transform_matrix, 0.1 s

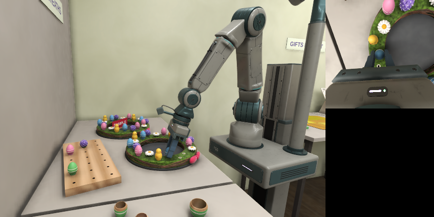R 472 28 55, 30 -7 -95, -22 -98 0, 27. Base. Camera 752 641 358, -37 -91 -19, -93 37 3
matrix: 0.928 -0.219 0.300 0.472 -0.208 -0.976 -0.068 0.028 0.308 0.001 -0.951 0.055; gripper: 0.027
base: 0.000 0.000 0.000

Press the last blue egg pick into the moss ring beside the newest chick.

matrix: 0.928 -0.219 0.300 0.471 -0.208 -0.976 -0.068 0.027 0.308 0.001 -0.951 0.059; gripper: 0.038
